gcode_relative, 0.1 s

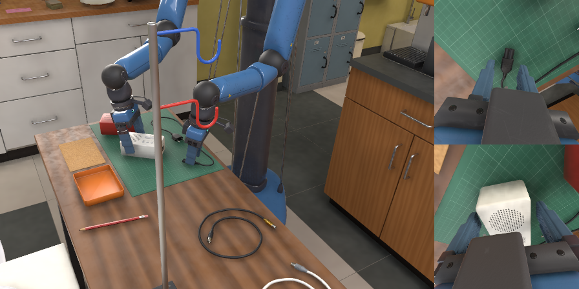R 554 -65 39, -9 19 -98, -90 -43 0, 94. L 498 128 29, 5 -17 -98, -95 -31 0, 39. Base. Camera 1334 776 748, -70 -47 -54, -57 82 3

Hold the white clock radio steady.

T1 G91 G1 X0.0 Y0.2 Z-5.5
T2 G91 G1 X0.0 Y0.5 Z-5.9
